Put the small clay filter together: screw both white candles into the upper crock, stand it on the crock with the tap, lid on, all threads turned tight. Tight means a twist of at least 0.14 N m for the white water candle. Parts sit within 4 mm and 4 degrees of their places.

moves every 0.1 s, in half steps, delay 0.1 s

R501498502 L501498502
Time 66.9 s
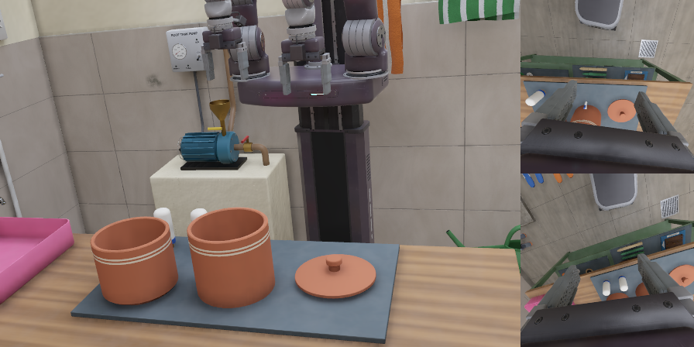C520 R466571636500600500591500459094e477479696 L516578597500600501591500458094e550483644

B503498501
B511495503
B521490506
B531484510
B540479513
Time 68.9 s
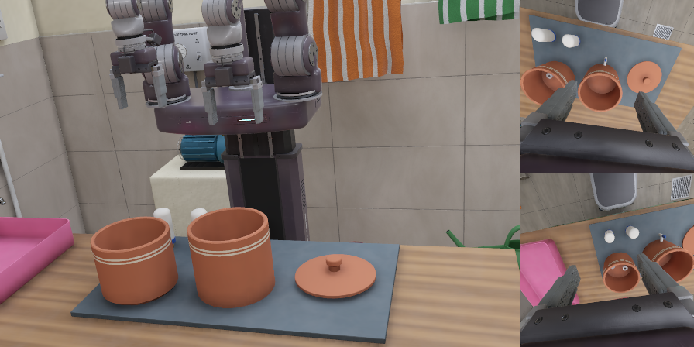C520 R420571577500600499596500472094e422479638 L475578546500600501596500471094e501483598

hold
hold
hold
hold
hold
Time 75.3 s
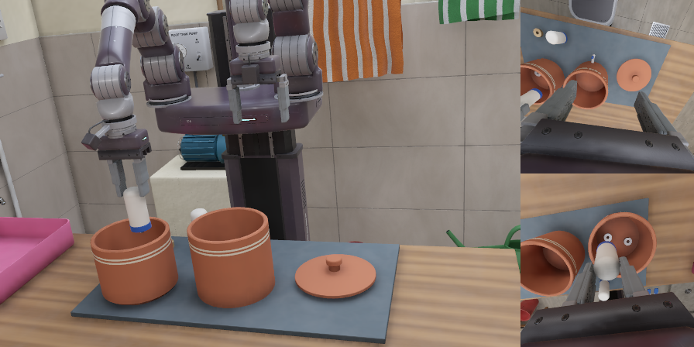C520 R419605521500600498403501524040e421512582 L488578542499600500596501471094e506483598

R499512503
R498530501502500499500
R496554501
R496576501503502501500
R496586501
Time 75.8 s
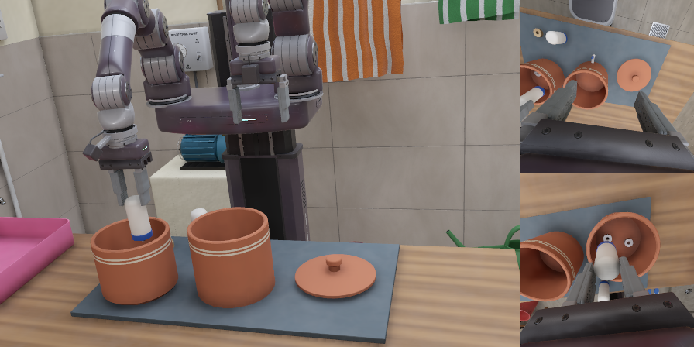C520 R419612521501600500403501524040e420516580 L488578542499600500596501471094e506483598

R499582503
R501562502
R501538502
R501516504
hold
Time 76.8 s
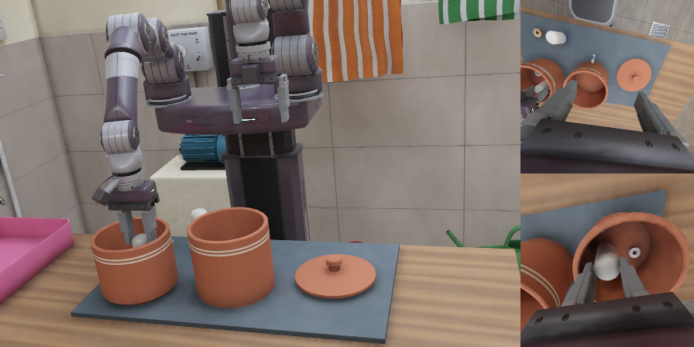C520 R418633521500600501403500525040e420529574 L488578541499600500596501471094e506483598

R501508502500506500500
R501506502500546500500
R499500503498588501500
R499498504500606500500
R499498504500610500500
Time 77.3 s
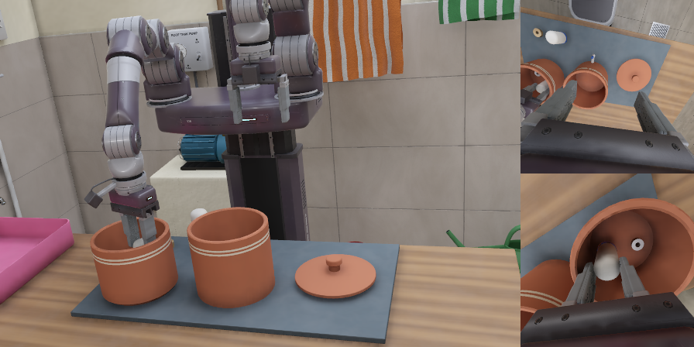C520 R419635521500600500423500564040e420530573 L488578541499600500596501471094e506483598

R499498504500610500500
R499498504500608500500
R499498504500608500500
R499498504500610500500
R499498504500610500500
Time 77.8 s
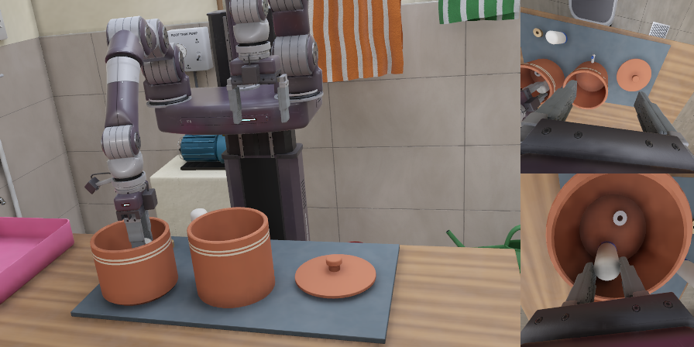C520 R419635521500600500517500599040e420530573 L488578541499600500596501471094e506483598

R499498504501610502500
R499498504501610502500
R499498504501608502500
R499498504500610500500
R500498506501610502500
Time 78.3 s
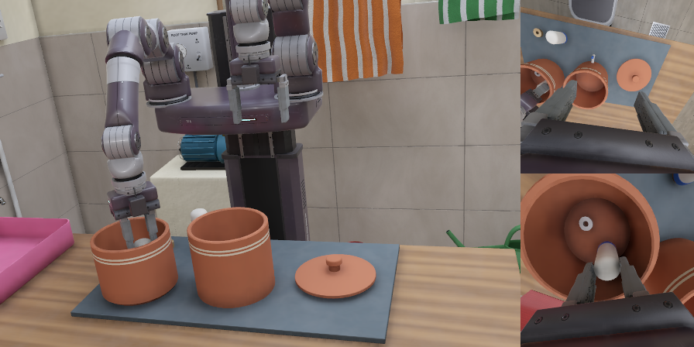C520 R419635521500600500594500535040e420531573 L488578541499600500596501471094e506483598

R500498506501610502500
R500498506501608502500
R500498506501608502500
R500498506501610502500
R500498506503610501500
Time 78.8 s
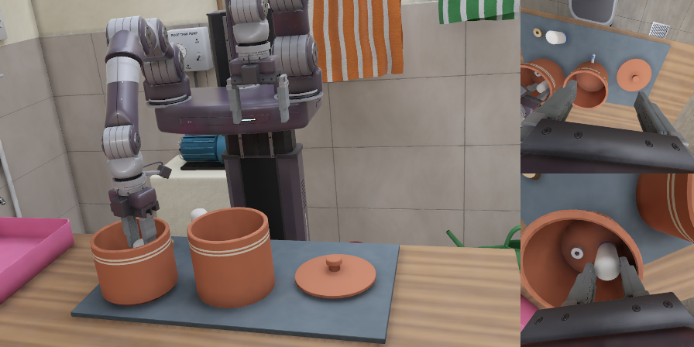C520 R419635521500600499577499437040e420530573 L488578541499600500596501471094e506483598

R502498506503610501500
R502498506503610501500
R502498506503608501500
R502498506503608501500
R502498506502610499500
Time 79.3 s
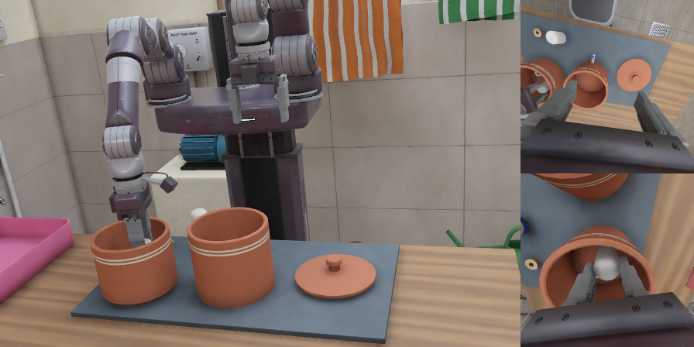C520 R419635521500600499484499401040e420531574 L488578541500600500596501471094e506483598

R502498506502610499500
R502498506502610499500
R502498506502610499500
R502498506502602499500
R502496506502562499500
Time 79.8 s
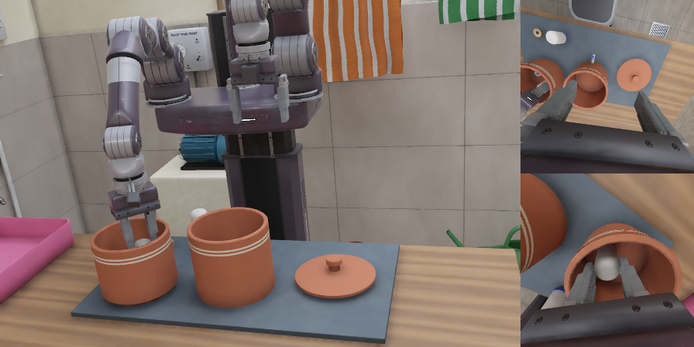C520 R419635521499600499407499464040e420531574 L488578541500600500596501471094e506483598

R502496506502522499500
hold
hold
R501496504500500500500
hold
hold
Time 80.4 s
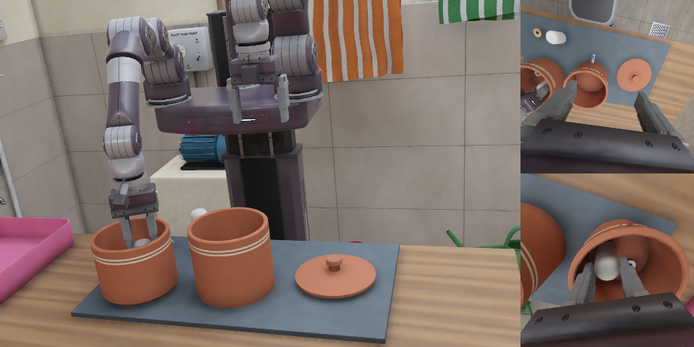C520 R419635521499600499402499483040e420531574 L488578541500600500596501471094e506483598

hold
R501498504500498500510
R501498504500498500509
R501498502500496500500
R498498501501462497500
R499498503501418497500
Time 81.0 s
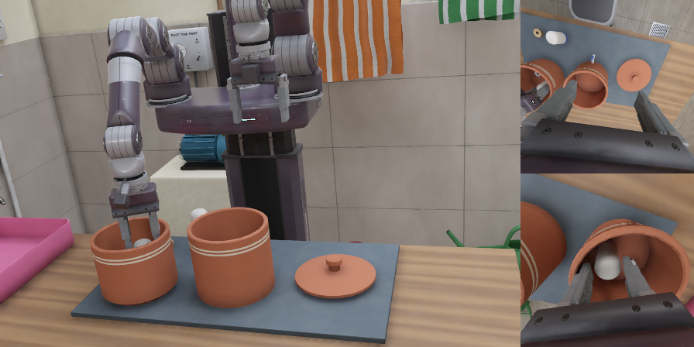C520 R419635521499600500402499481049e420531573 L488578542499600500596501471094e506483598

R501498502500394500500
R500498500500390500500
R500498500499390498500
R499498503499390498500
R499498503500390500500
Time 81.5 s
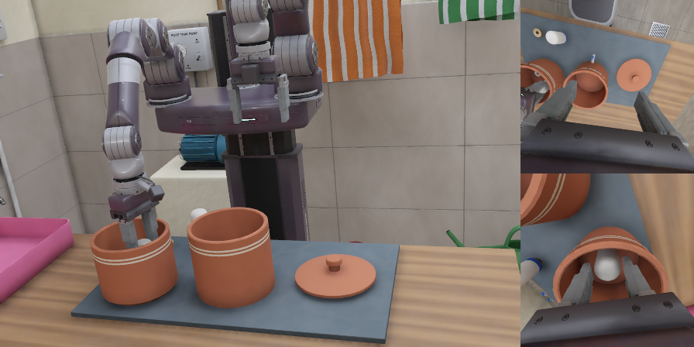C520 R419635521500600500466500406049e420531573 L488578542499600500596501471094e506483598

R501498502500390500500
R501498502499390498500
R499498503499392498500
R499498503500392500500
R501498502500390500500
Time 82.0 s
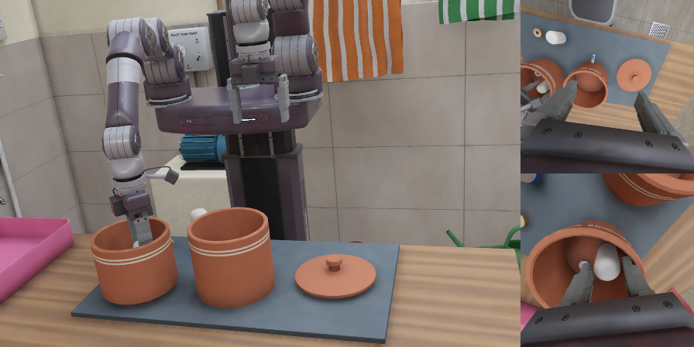C520 R419635521500600500564500423049e420531573 L488578541499600500596501471094e506483598

R501498502500390500500
R499500503500390500500
R499498503499390498500
R501498502499392498500
R501498502500392500500
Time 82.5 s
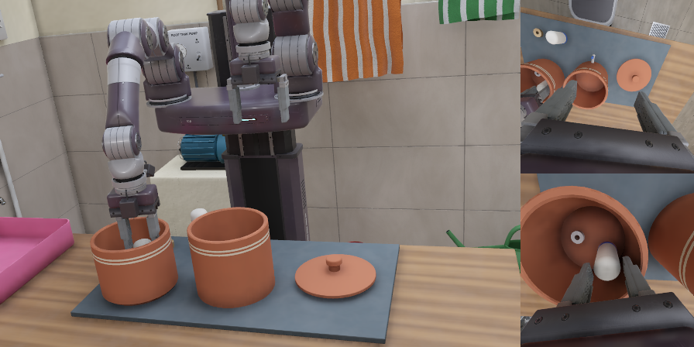C520 R419635521500600500600500506049e420531573 L488578541499600500596501471094e506483598

R501498502500390500500
R499498504500390500500
R499498504500392500500
R501498502499390498500
R501498502499394498500
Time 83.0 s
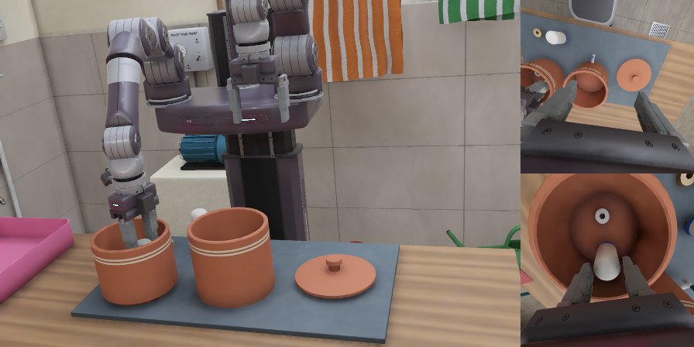C520 R419635521500600500545500589049e420531574 L488578541499600500596501471094e506483598

R499500503500428500500
R499498503498472501500
hold
R501498502500500500460
R500498500500500500460
